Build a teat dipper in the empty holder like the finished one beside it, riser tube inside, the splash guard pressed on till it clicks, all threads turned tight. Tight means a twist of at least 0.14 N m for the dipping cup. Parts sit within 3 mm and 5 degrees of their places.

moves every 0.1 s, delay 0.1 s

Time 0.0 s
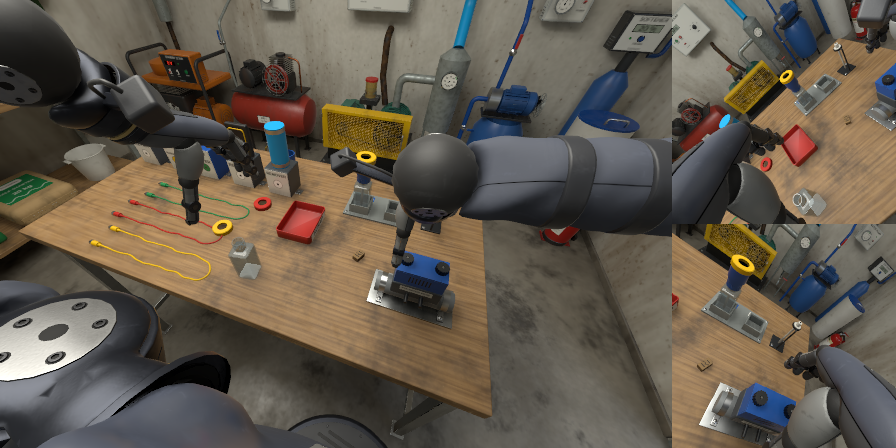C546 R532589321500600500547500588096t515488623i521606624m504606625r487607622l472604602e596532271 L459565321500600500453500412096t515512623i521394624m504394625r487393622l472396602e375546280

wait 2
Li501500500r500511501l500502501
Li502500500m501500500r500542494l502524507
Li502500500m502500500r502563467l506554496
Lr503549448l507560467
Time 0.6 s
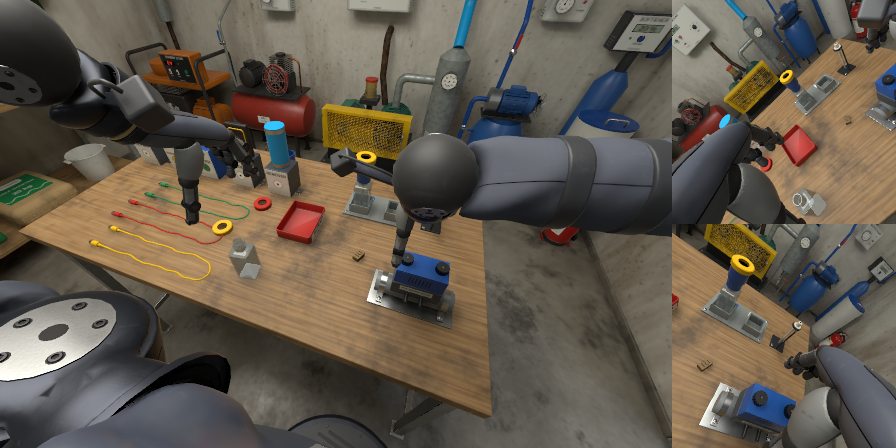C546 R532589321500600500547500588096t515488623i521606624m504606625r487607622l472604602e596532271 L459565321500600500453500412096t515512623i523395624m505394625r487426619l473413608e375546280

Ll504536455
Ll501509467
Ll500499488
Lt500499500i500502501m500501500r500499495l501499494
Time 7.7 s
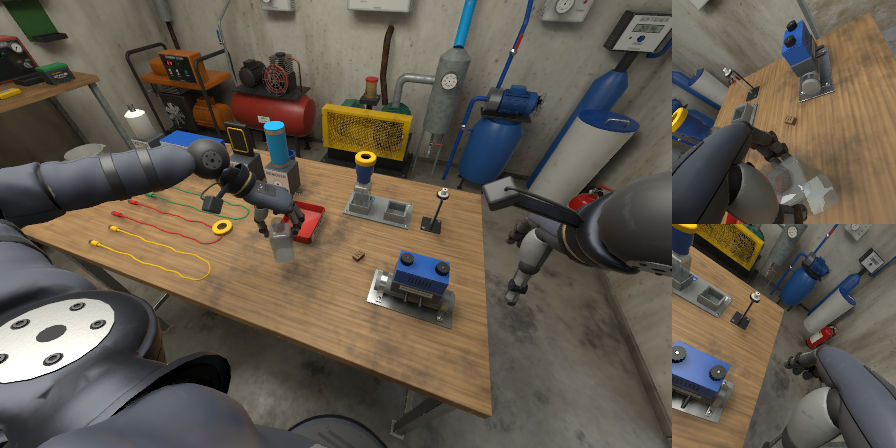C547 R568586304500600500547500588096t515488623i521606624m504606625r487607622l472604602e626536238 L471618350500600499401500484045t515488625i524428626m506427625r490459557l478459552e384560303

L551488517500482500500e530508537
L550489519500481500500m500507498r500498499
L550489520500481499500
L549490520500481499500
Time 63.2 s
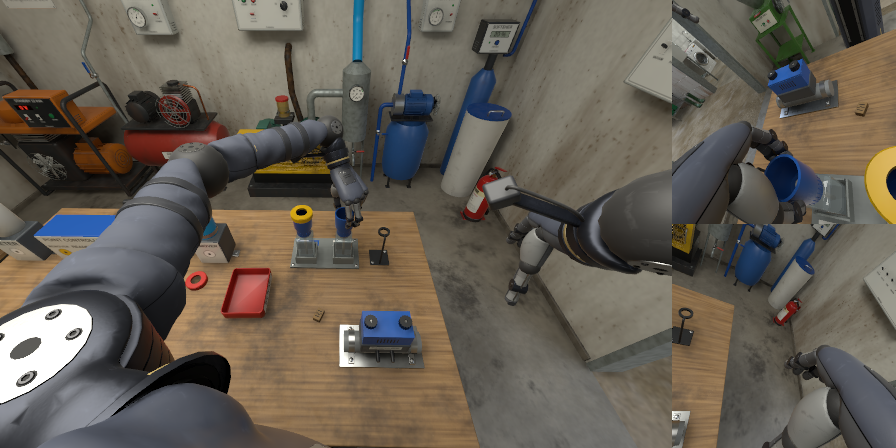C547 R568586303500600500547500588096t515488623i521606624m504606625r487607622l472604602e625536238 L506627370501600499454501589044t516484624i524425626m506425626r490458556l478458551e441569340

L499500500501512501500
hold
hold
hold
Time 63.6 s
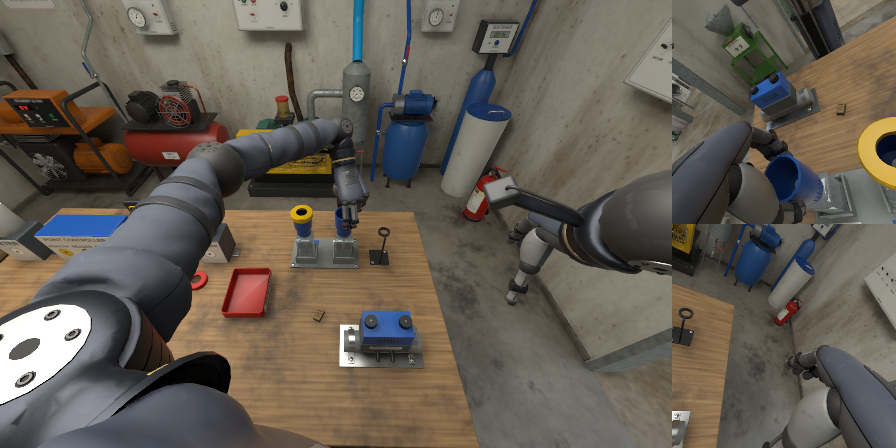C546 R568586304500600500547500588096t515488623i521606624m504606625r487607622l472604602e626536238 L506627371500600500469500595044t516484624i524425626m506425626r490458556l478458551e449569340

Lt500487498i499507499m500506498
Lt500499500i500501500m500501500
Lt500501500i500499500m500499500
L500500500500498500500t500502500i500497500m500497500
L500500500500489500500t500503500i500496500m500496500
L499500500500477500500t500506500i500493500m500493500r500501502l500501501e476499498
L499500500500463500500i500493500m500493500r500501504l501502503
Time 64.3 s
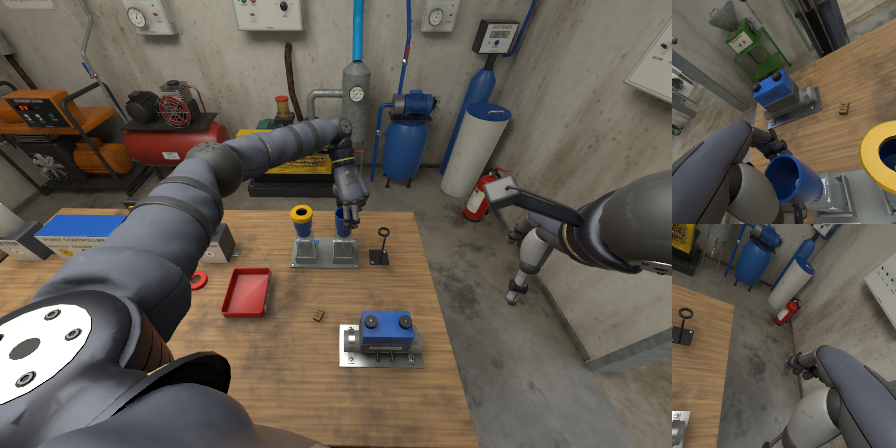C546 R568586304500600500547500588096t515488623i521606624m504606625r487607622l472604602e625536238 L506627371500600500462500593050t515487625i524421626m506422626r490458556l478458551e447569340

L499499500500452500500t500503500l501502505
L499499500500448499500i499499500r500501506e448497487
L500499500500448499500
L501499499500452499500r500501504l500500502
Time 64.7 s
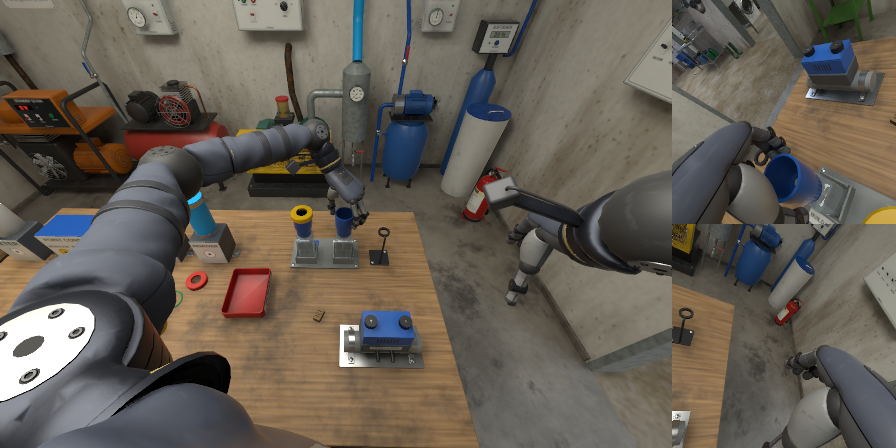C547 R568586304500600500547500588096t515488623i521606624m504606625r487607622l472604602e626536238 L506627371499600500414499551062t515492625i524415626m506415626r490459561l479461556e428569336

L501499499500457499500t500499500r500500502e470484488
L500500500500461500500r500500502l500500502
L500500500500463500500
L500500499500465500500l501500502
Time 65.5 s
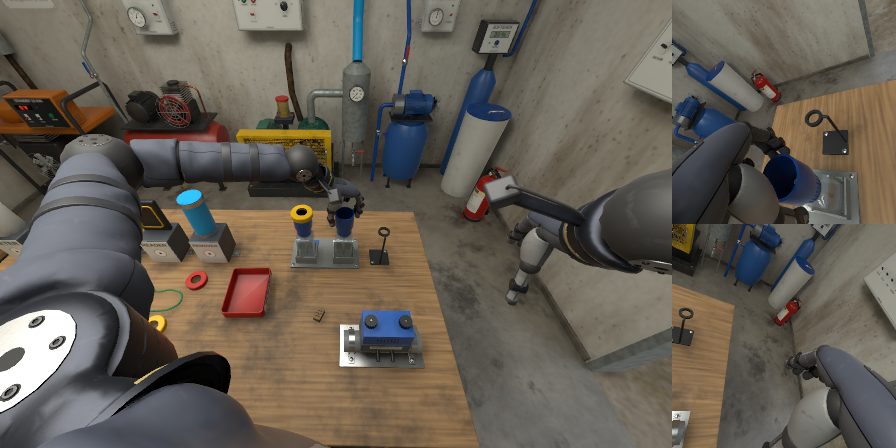C546 R568586304500600500547500588096t515488623i521606624m504606625r487607622l472604602e625536238 L506627370499600499420499440061t515491625i523415626m506415626r490460566l479461560e413562330

L500499501500454500500
L500499501500450500500
L501500501501447500500e539505516
L501500500500449501500
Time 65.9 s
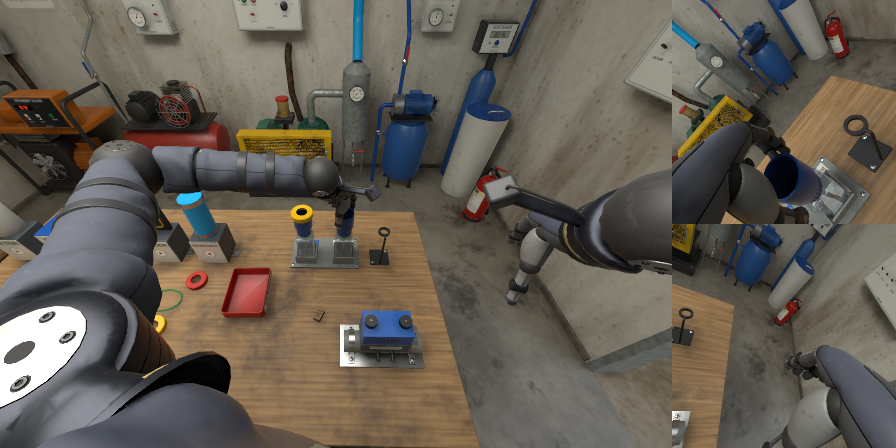C546 R568586304500600500547500588096t515488623i521606624m504606625r487607622l472604602e626536238 L506626371501600499474499403061t515491625i523415626m506415626r490460566l479461560e420565334

L500500500500459501500
L499501499500472501500
L499500500500486501500
L499500500
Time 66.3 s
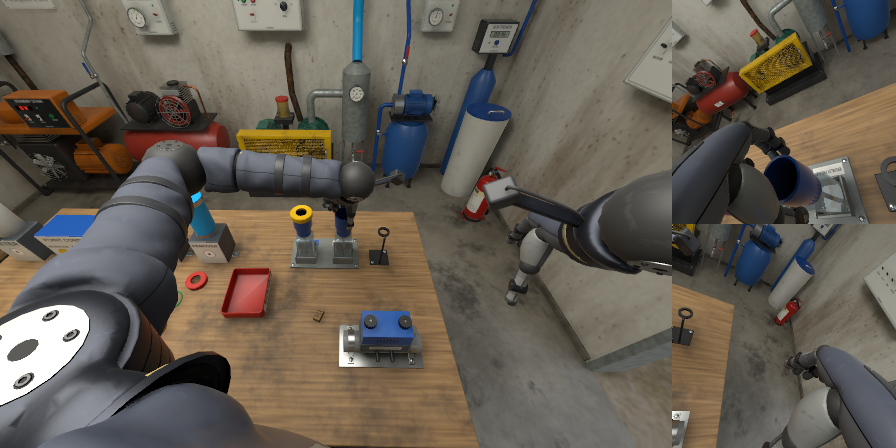C547 R568586304500600500547500588096t515488623i521606624m504606625r487607622l472604602e625536238 L506627371501600501534500406061t515491625i523415626m506415626r490460566l479461560e434568338

hold
hold
Lt500495500i500503500m500505500
hold
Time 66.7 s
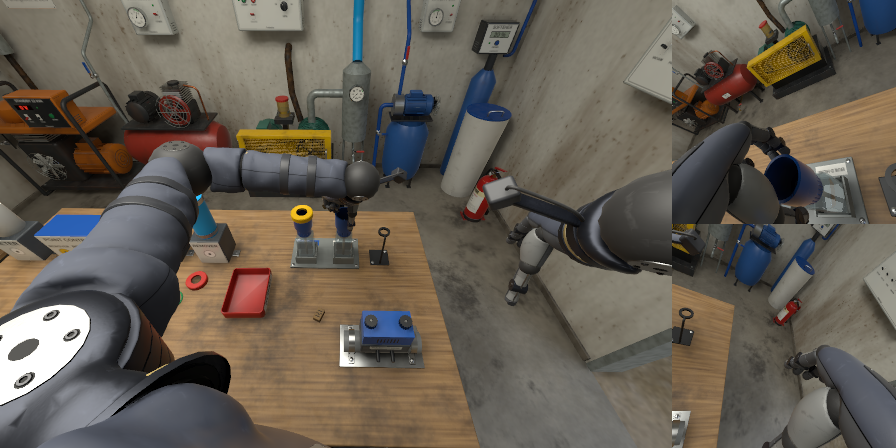C546 R568586304500600500547500588096t515488623i521606624m504606625r487607622l472604602e625536238 L506627371500600500537500407061t515491625i523415626m506415626r490460566l479461560e435568339

Lt500496500i500504500m500505500
Lt499496500i500504500m500505500
Lt499496500i500505500m500506500
Lt500496500i500505500m500506500
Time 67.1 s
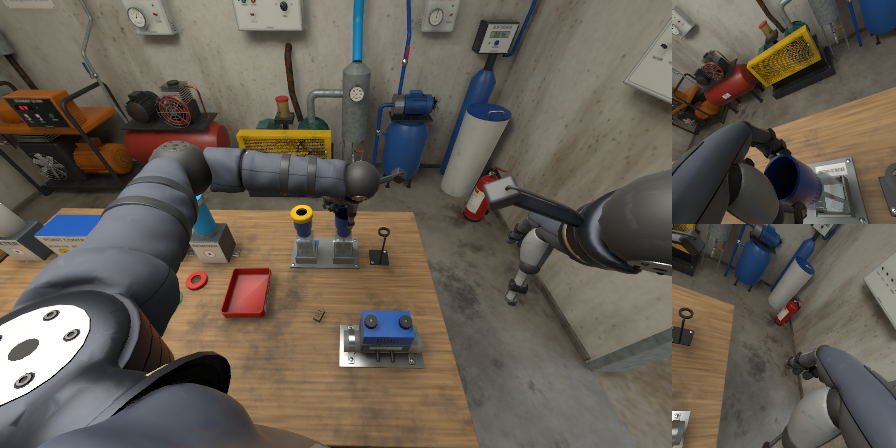C546 R568586304500600500547500588096t515488623i521606624m504606625r487607622l472604602e625536238 L506627371500600500537500407049t515486625i523421626m506422626r490460566l479461560e435568339

Lt500501500i500506500m500500499
Li500503500
Lt500492499i500503499m500504499r500500499l500500499
Lt501482497i500506498m500509498r500500497l500500497
Lt502476495i499510497m500512497
Li499511498r500500497l501500497
L500500500500503500500i499512498m500512497r500500497
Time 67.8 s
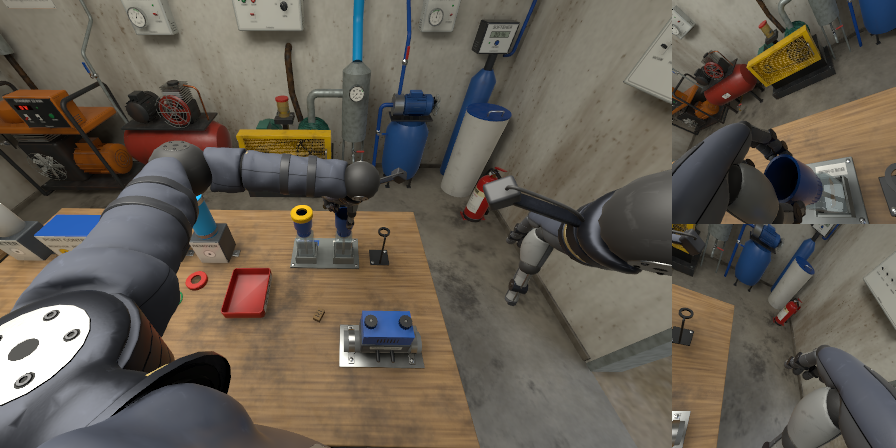C547 R568586304500600500547500588096t515488623i521606624m504606625r487607622l472604602e625536238 L506627371500600500537500407044t515484624i524424625m506425625r490460564l479461557e435568339

L500500500500513500500r500500497l501499498e489495498
L500500500500526500500r500500497l500500498
L500500499500540500500
L500500499500549500500r500499497l500500498
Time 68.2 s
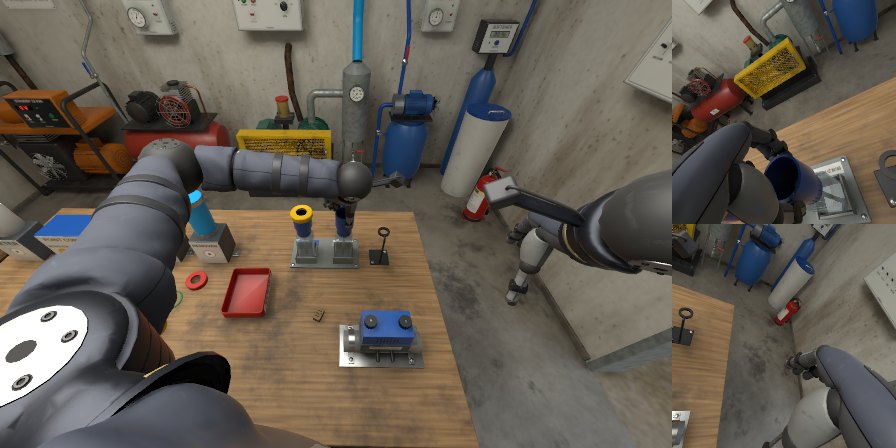C546 R568586304500600500547500588096t515488623i521606624m504606625r487607622l472604602e625536238 L506627371500600500518500402044t516484624i524425625m506425625r490460560l479460554e430566338

L500500499499551499500e462492485
L500500499499550499500
L500500499500545499500r500499498l500499499e479489490
L500500500500539499500
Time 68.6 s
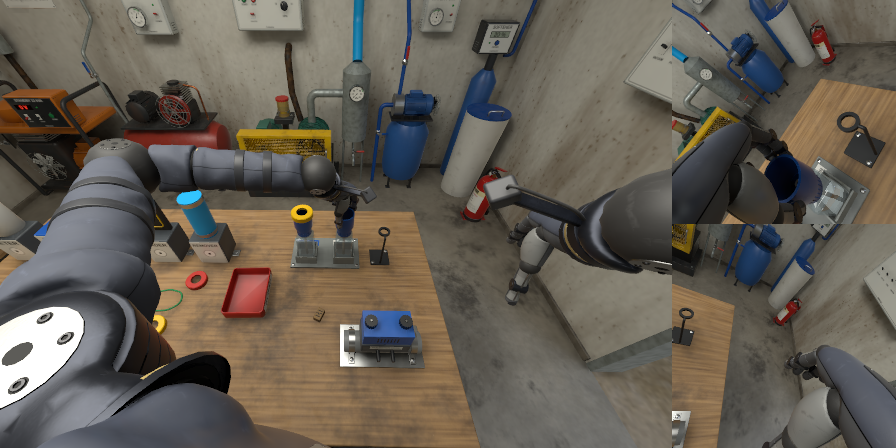C546 R569586304500600500547500588096t515488623i521606624m504606625r487607622l472604602e626536238 L506627371499600499447499415044t516484624i524425625m506425625r490459558l479460552e416563332

L500500500500536500500
L500500500500535500500r499498499l500499499
L500500500500534500500
L500500500500535500500
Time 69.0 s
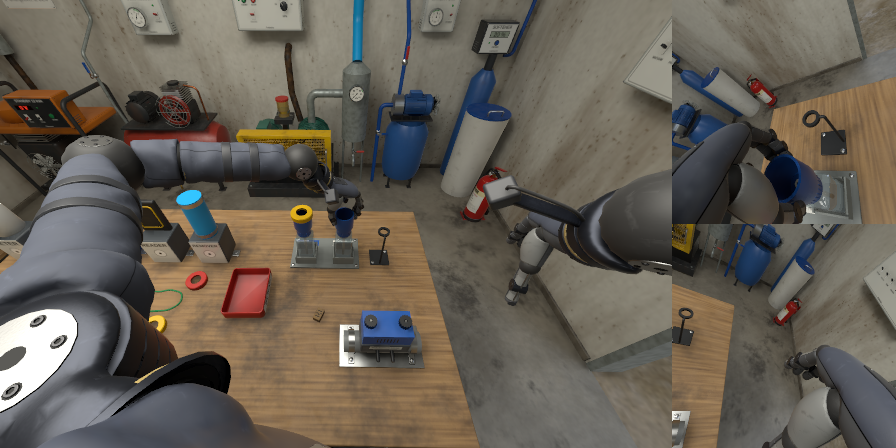C546 R568586304500600500547500588096t515488623i521606624m504606625r487607622l472604602e625536238 L506627371499600500410499456044t516484624i524425625m506425625r490458556l478459551e413561330

L500500500500538500500e513515506
L500500499500541499500
L500500499499544500500
L500500499500549500500
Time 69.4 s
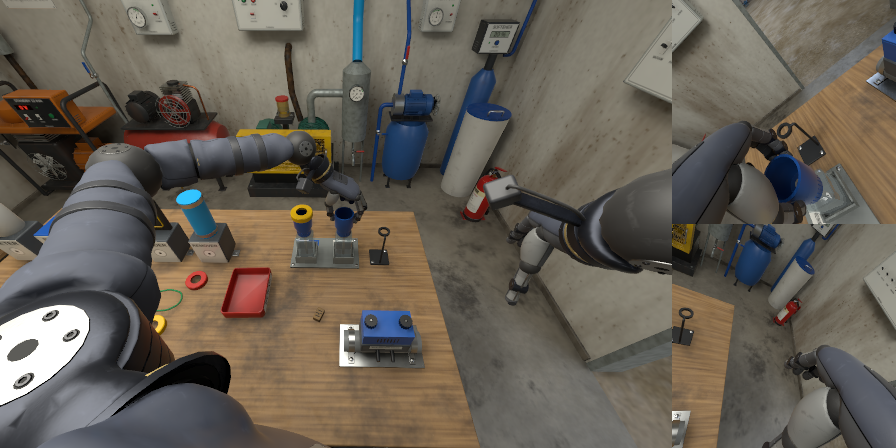C546 R568586304500600500547500588096t515488623i521606624m504606625r487607622l472604602e625535238 L506627371500600500400500510044t516484624i524425625m506425625r490457556l478458551e418566333

L501500499500553500500
L501500499500554500500e552501513
L500500499500549500500
L500500500501538501500
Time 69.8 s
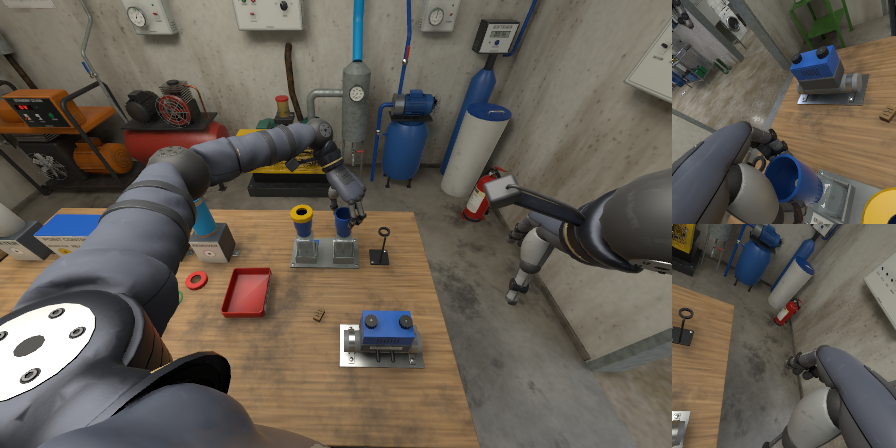C547 R568586304500600500547500588096t515488623i521606624m504606625r487607622l472604602e625535238 L506627370500600500434501575044t516484624i524425625m506426625r490457556l478458551e436570339

L500499500501525501500
L499499499500512501500
hold
L499500500
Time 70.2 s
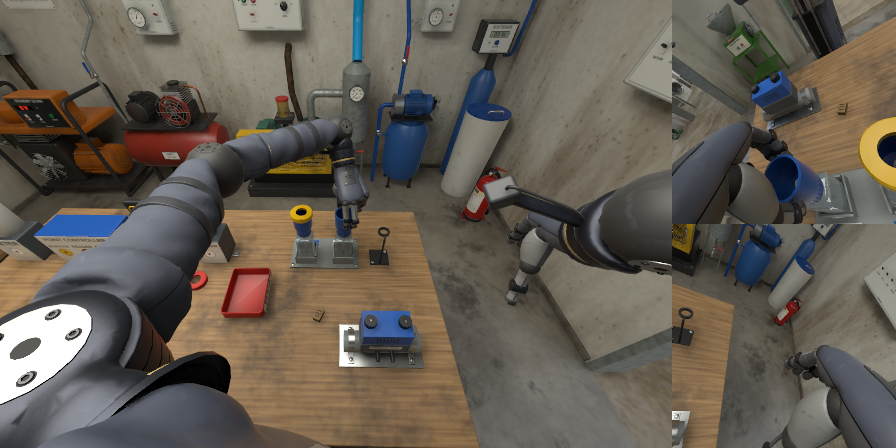C546 R568586304500600500547500588096t515488623i521606624m504606625r487607622l472604602e625536238 L506627370500600500469500595044t516484624i524425625m506426625r490457556l478458551e448570340

hold
Lt500487498i499506499m500506498
Lt500499500i500501500m500501500
Lt500501500i500499500m500499500
Lt500502500i500497500m500497500
L500500500500495500500t500503500i500496500m500496500
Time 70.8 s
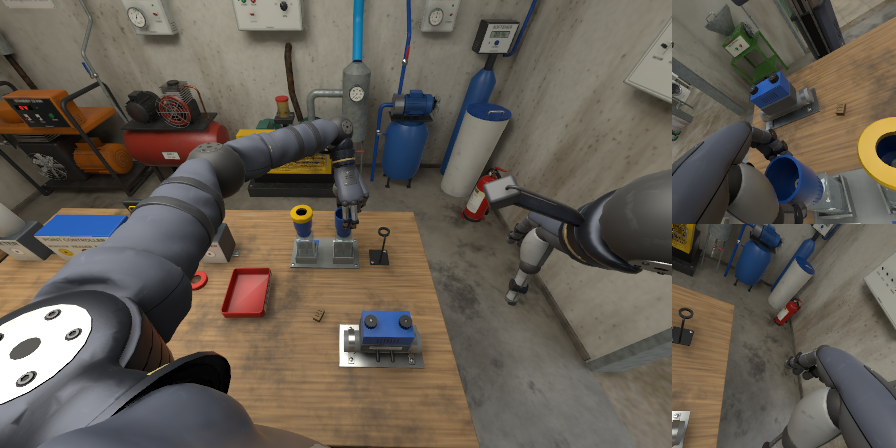C546 R568586304500600500547500588096t515488623i521606624m504606625r487607622l472604602e625536238 L506627370500600500469500595047t516486624i524424625m506425625r490457556l478458551e449570340

L500500500500484500500t500506500i500493500m500492500r500501502l500501501
L499500500501472500500i500494500m500493500r500502504l500501504e468499496
L499500500501459500500t500502500r500503505l500501503
L499499500500450499500r500501506l501501505e450497490
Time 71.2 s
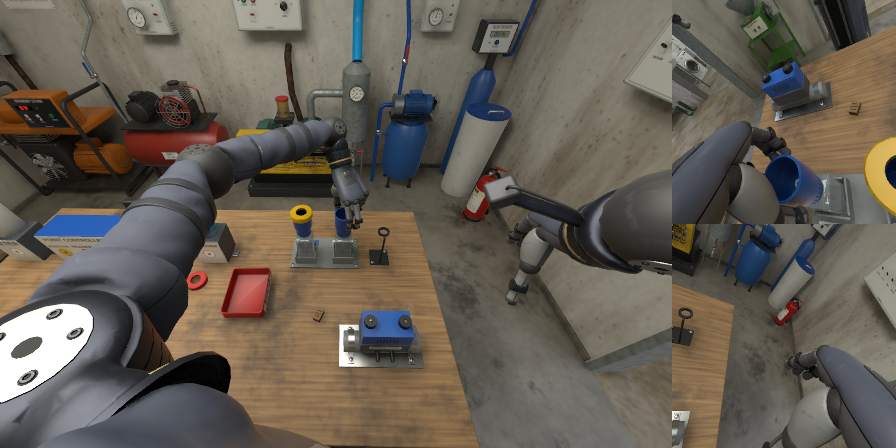C547 R568586304500600500547500588096t515488623i521606624m504606625r487607622l472604602e625536238 L506627370499600500448499586059t516491624i524417625m506417625r490458558l478459552e441570340

L499499500500446499500
L500499500500448499500t499500500r500500504l500500503
L501500500500453499500l500500502
L501500500500457499500r500500502e474487489
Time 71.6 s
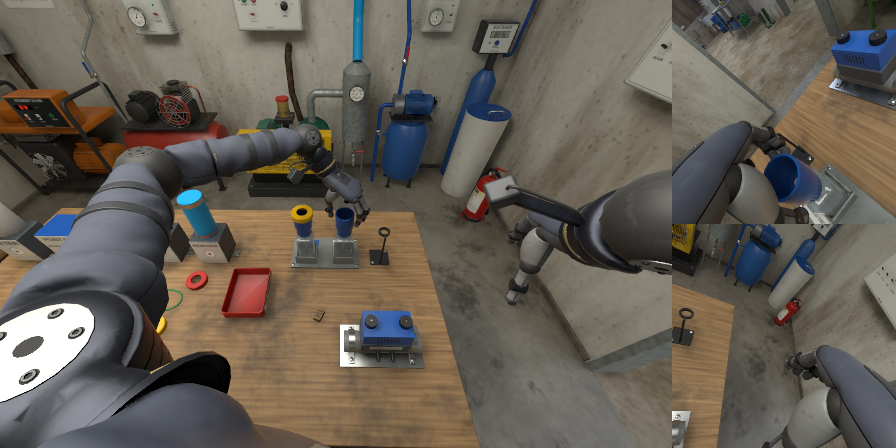C546 R569586304500600500547500588096t515488623i521606624m504606625r487607622l472604602e626536238 L506627371499600500404499526061t515492624i524416625m506415625r490459564l478460557e422568334

L500500499500461500500r500500501
L500499499500464500500l501500501
L500500499500465500500
L500500500500465500500l501501501
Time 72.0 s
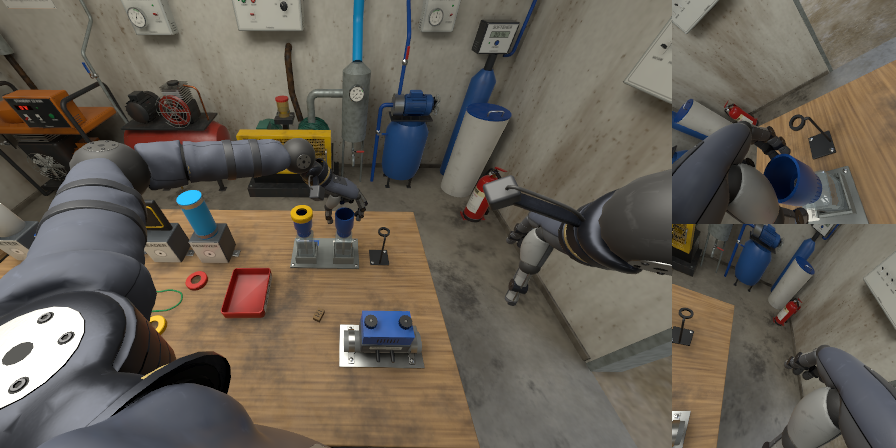C546 R568586304500600500547500588096t515488623i521606624m504606625r487607622l472604602e625536238 L506627371499600500405499468061t515492624i524416625m506415625r490460566l478460559e413563330

L501500500500464500500i499499500
L501500501500462499500
L500500501500458499500
L500500501500452500500
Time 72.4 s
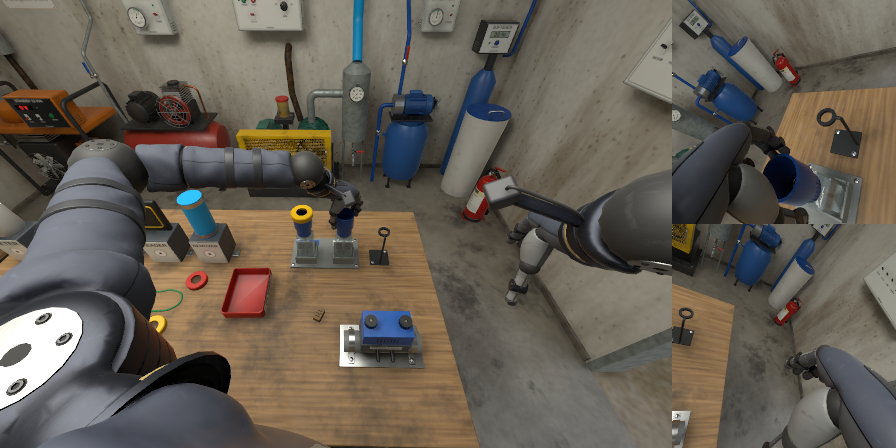C546 R568586304500600500547500588096t515488623i521606624m504606625r487607622l472604602e626536238 L506627370500600500435499424061t515492624i523415625m506415625r490460566l479461560e414563331

L500500501500448501500
L501499501500447501500
L501500500500454500500e540505513
L500501499500465501500
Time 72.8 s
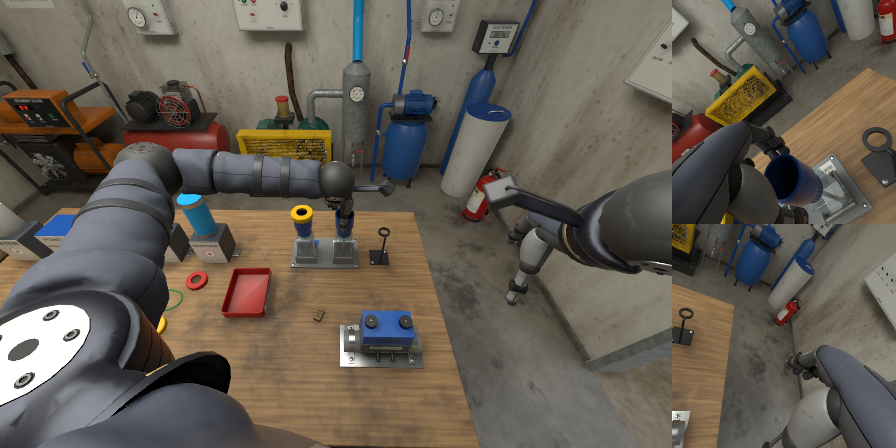C546 R568586304500600500547500588096t515488623i521606624m504606625r487607622l472604602e626536238 L506627371501600500504500400062t515492624i523415625m506415625r490460566l479461560e427567336

L499500500500479501500
hold
hold
hold
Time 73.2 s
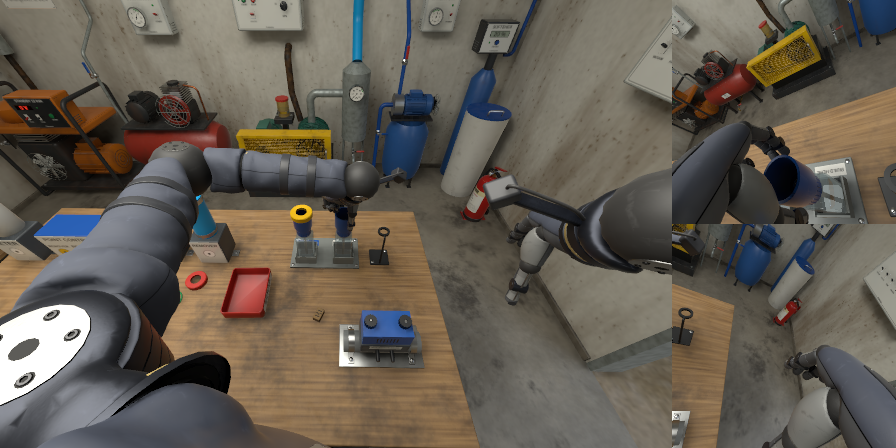C546 R568586304500600500547500588096t515488623i521606624m504606625r487607622l472604602e625535238 L506627371500600500537500407062t515492624i523415625m506415625r490460566l479461560e435568339

Lt500498500i500502500m500502500
Lt500494500i500505500m500505500
hold
Lt500495500i500505500m500505500
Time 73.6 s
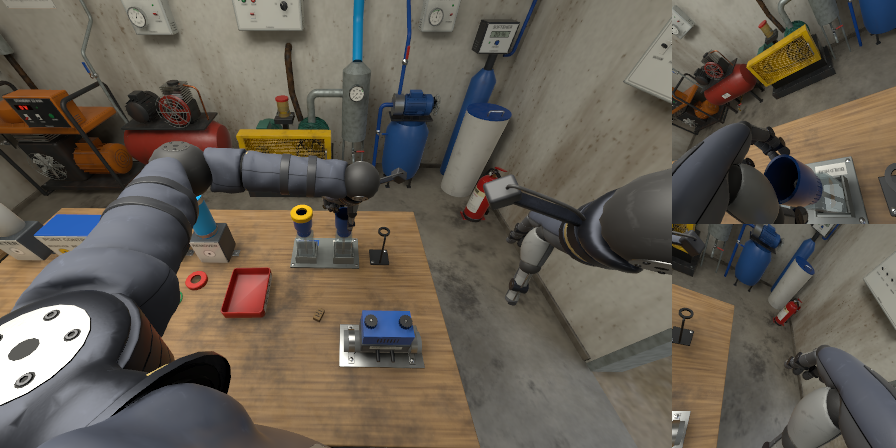C546 R568586304500600500547500588096t515488623i521606624m504606625r487607622l472604602e625535238 L506627371500600500537500407057t515490624i523417625m506418625r490460566l479461560e435568339

Lt500496500i500505500m500505500
Lt500496500i500505500m500505500
Lt500501500i500505500m500505500
Lt500495500i500501500m500502500
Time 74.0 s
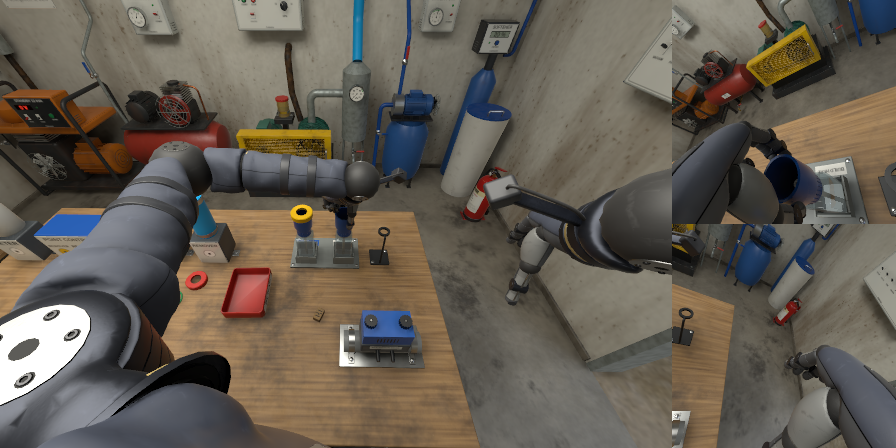C546 R568586304500600500547500588096t515488623i521606624m504606625r487607622l472604602e625536238 L506627371500600500537500407047t515486624i523423625m506423625r490460566l479461560e435568339

Lt501485498i500504499m500504498r500500497l500500498
L500500499t502476496i499508499m500507498
Li499510499m500509498r500500497l501500497
L500500500500507500500t501478496i499512498m500512497r500500497
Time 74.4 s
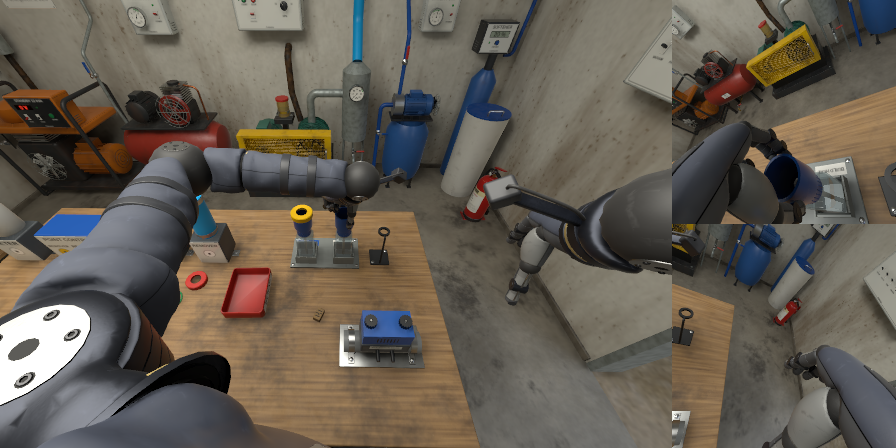C546 R568586304500600500547500588096t515488623i521606624m504606625r487607622l472604602e625536238 L506627371500600500537500407045t515483624i524423625m506424625r490460564l479461558e435568339

L500500500500517500500i499513498r500500497l501499497
L500500500500530500500r500500497
L500500500500542500500r500500497l500500498
L499500500500548500500t501478495r500499497l500500498e461492486
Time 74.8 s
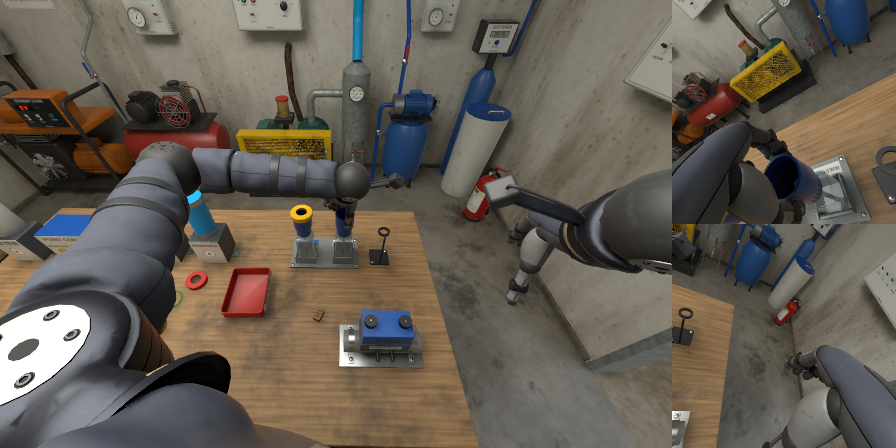C546 R568586304500600500547500588096t515488623i521606624m504606625r487607622l472604602e625536238 L506627371500600500513500401044t515483624i524424625m507424625r490460560l479460555e429567337

L499500499500549499500
L500500499500546499500
L501500500500543499500r500499498l500499499e483489492
L501500500499540500500
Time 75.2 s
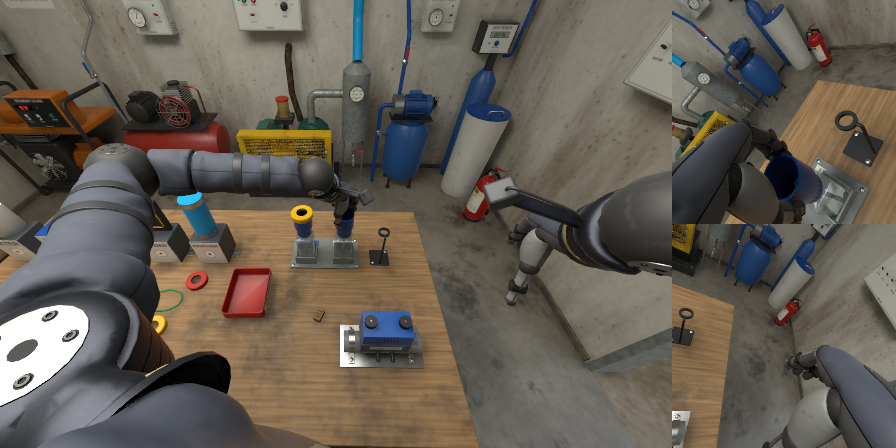C546 R568586304500600500547500588096t515488623i521606624m504606625r487607622l472604602e626536238 L506627371500600500446500416044t515483624i524424625m507425625r490459558l479460553e415565331

L500500500499537500500
L500500500500535499500r499499499l500499499
L500500500500534499500
L500500500500535500500
